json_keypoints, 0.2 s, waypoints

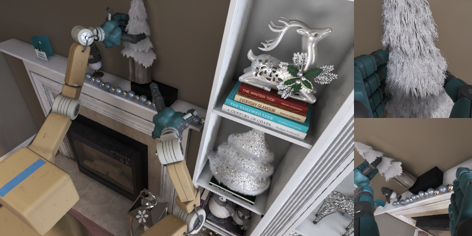R 580 -1 1545, 74 66 -8, 38 -52 -76, 156, tips 0 -96 181, 43 93 184, 14 93 184, -14 93 184, -43 93 184. L 775 403 1682, 98 -15 -11, -16 -98 -15, 86, tips 0 57 180, 43 -55 183, 14 -55 183, -14 -55 183, -43 -55 183. Camera 13 -455 2107, 61 44 -66, 63 -77 8
{"right": {"points": [490.6, -81.3, 1554.5, 546.0, 44.3, 1612.3, 613.4, -47.2, 1477.4], "thumb": [0.0, -96.0, 180.6], "index": [42.7, 93.0, 183.6], "middle": [14.2, 93.0, 183.6], "ring": [-14.2, 93.0, 183.6], "little": [-42.7, 93.0, 183.6]}, "left": {"points": [657.0, 420.1, 1695.0, 766.4, 351.1, 1673.9, 783.5, 454.3, 1689.8], "thumb": [0.0, 57.0, 179.8], "index": [42.7, -54.6, 183.3], "middle": [14.2, -54.7, 183.3], "ring": [-14.2, -54.6, 183.3], "little": [-42.7, -54.7, 183.3]}}

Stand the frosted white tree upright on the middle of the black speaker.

{"right": {"points": [490.4, -81.2, 1554.7, 545.8, 44.4, 1612.4, 613.2, -47.3, 1477.6], "thumb": [0.0, -95.8, 180.6], "index": [42.7, 92.8, 183.7], "middle": [14.2, 92.8, 183.7], "ring": [-14.2, 92.8, 183.7], "little": [-42.7, 93.4, 183.3]}, "left": {"points": [668.4, 371.1, 1696.7, 778.8, 308.5, 1677.0, 794.0, 397.4, 1690.7], "thumb": [0.0, 27.0, 175.0], "index": [42.7, -41.4, 182.3], "middle": [14.2, -41.5, 182.3], "ring": [-14.2, -41.4, 182.3], "little": [-42.7, -41.5, 182.3]}}
